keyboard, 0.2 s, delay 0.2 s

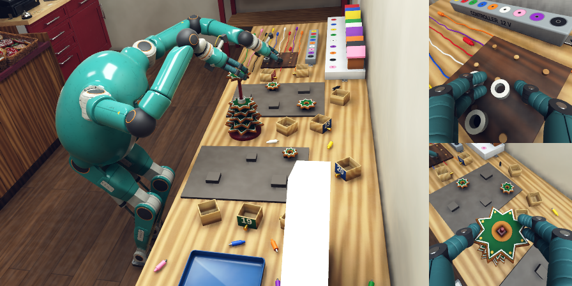R -5 616 1338, 61 72 34, 58 -11 -81, 57, tips 0 -38 146, 12 33 147, -12 39 147. L 197 834 1933, 64 64 43, 39 21 -90, 39, tips 0 29 145, 12 -27 146, -12 -28 147. Base. Camera 866, -8 56 83, 99 14 0

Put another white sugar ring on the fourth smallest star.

R> f23 x15 thumb 0 1 0 middle 0 -1 -1 L> x14 thumb 0 -3 0 index 0 3 0 middle 0 4 0
